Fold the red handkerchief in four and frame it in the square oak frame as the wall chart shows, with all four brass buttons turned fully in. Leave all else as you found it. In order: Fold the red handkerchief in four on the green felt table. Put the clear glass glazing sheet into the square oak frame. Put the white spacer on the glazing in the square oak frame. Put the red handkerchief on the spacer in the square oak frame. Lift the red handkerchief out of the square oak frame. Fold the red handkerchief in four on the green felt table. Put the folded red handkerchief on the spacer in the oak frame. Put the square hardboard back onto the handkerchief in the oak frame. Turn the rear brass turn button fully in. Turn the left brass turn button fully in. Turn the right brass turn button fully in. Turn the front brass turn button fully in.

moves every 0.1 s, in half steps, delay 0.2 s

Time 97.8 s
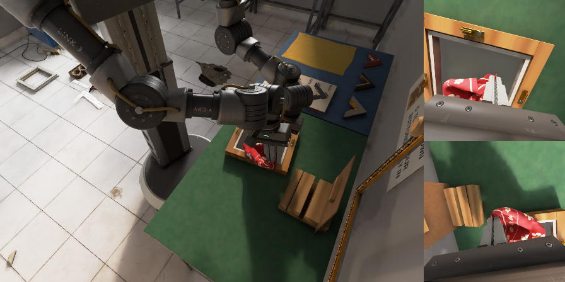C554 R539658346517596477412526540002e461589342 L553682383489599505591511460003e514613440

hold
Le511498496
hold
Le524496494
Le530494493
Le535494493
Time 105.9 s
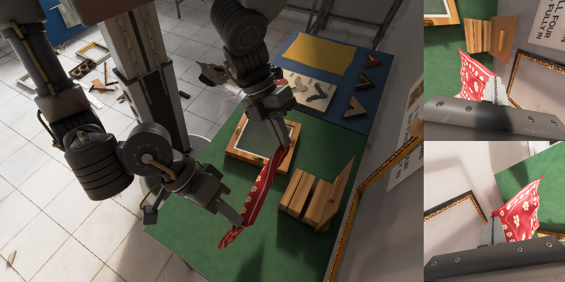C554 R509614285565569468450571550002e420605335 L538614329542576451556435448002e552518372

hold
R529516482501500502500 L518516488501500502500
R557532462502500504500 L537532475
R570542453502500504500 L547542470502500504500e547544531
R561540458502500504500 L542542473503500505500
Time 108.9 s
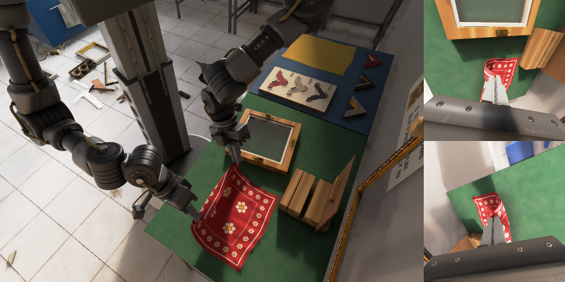C554 R482662304542587475429548551002e391610349 L512662346524590463573458446002e547564383

R462548526502502529500 L467548523
R462548526502502529500 L465548524503498501500e474548523
R463546525503504526500 L465548524502496504500e477550529
R462548527503504526500 L466548525502496504500
R464544526502502524510 L469544522501498502510
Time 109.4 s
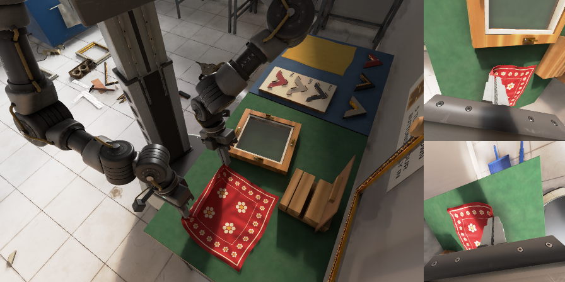C554 R472674310520595476421530553002e391610348 L503674352524591466575461447002e540576388

R476528515502500517507 L478528514501498502507e483526514
Le497514511
hold
R501500502500500500507 L501500502500500500505
R499500503
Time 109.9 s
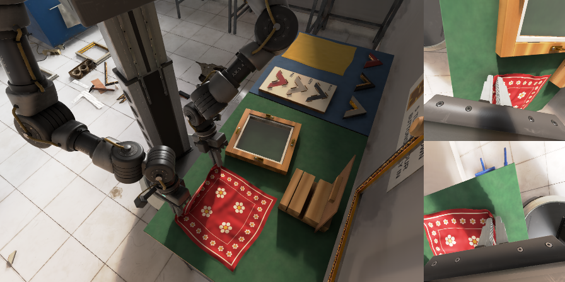C554 R466682314506597478418517555007e392610347 L498681356523592467577462449009e536582391

R496500505 L496500505500500500506
R489498508 L488500507
R482498512 L480498513
R476492515 L476492515
R476484515 L477484517
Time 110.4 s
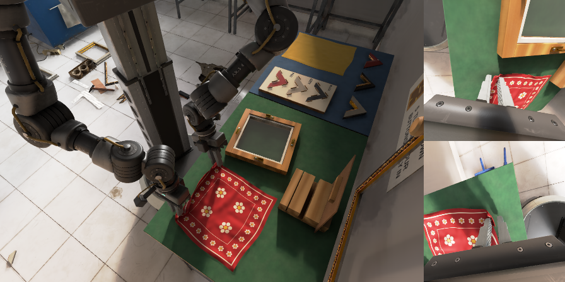C554 R465682315506597478418518555014e390610348 L496682357523592467577462449015e535583391

R487464509 L485464510
R499444503500500500508 L499444503503500501508e513492500
R520434487501500497500 L519434489506500506500e530476493
R536434474501500497513 L534434479509500509515
R546438463503500496500 L546438475512498509500
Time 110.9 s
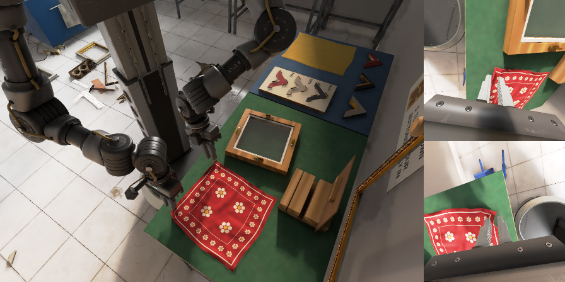C554 R462673317506597478418518555022e388611356 L493673359522592468577463448016e538582392

R551438461503500496506 L548440471513498511506
R551442461502500495500 L548442471513498511500e553442485
R550444462500498496500 L546444472513500511500e549428478
R531464477 L529464482508500507500e531448481
Le511478492
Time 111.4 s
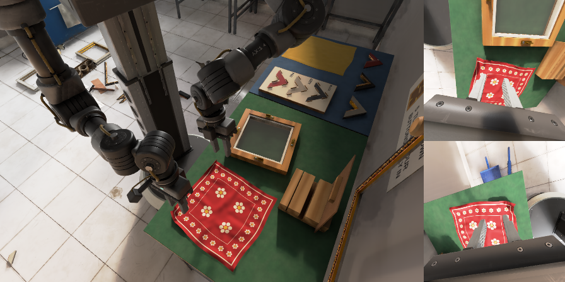C554 R474657308511597480419520555036e409613362 L505657353513596477581476446036e551569389

hold
hold
R500500500
hold
R504500498 L503502501
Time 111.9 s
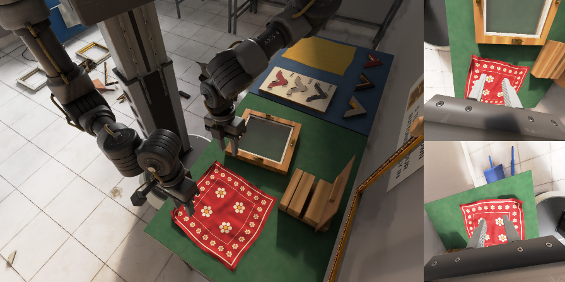C554 R476654306511597480419521554036e412613362 L507654351511597480581479445036e552566387

hold
L499500503
hold
hold
hold
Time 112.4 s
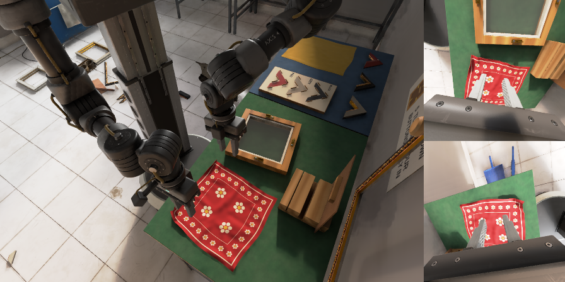C554 R477654306511597479419521554036e412613362 L507654351511597480581479445036e553566388

R507530487508502502500 L513530486506502503500
R512562473515504508500 L526562472515504508500
R518580463519506510500 L535580465519504510500
R517578461519506510500 L535576463517504511500
R516574466518504508500 L531574465516504509500
